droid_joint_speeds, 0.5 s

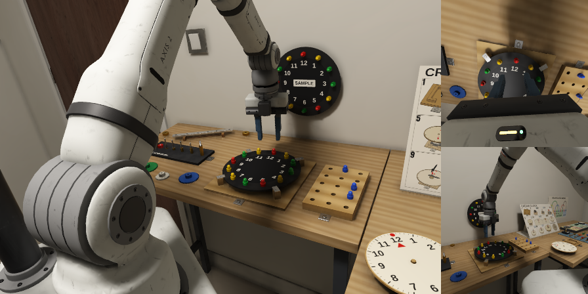R joints -37 41 92 0 46 -10, 531 351 102, 0 1 -100, 72 -70 -1, 41. Torso joints 558. Base. Camera 84 -344 475, 35 83 -43, 89 -44 -13

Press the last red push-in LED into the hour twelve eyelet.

[-0.04, -0.53, 0.61, 0.00, -0.08, 0.04, 0.63, 0.000, 0.000, 0.000, 0.000]
